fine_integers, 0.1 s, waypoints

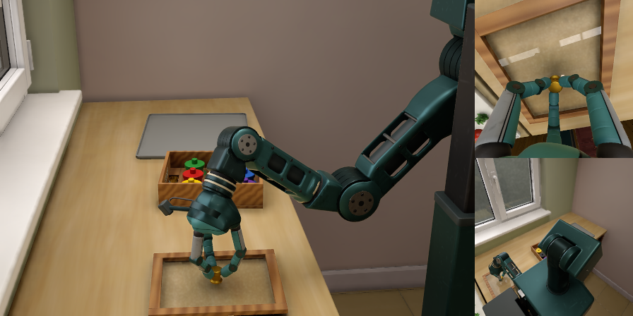R -31 516 40, 0 0 -100, 67 -74 0, 17, tips 0 -14 151, 16 9 151, -16 9 152. Base. Camera -1132 601 710, 92 -11 -37, -12 -99 0
-3132,51618,3996,29270,11340,-6,1730,0,-1384,15148,1587,916,15145,-1618,934,15176,0,0,0

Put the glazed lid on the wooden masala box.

-3132,51618,4396,29312,11390,70,1238,0,1007,13663,-1372,-860,12899,1438,-841,12911,-60,0,-8
